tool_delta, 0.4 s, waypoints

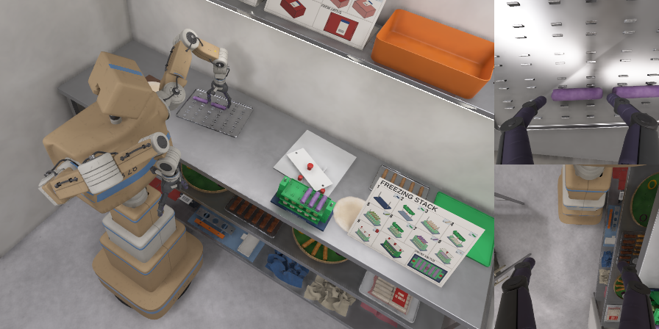R -168 1172 752, 0 100 0, 53 0 85, 126, tips 0 -74 146, 0 74 147. L -30 1374 1520, 0 100 -1, -93 0 38, 96, tips 0 56 146, 0 -56 147. Base. Camera 1414, 7 78 62, 100 -9 0

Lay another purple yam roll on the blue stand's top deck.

R500500500 L500500515500499501499t500500500i500501500 B500500500
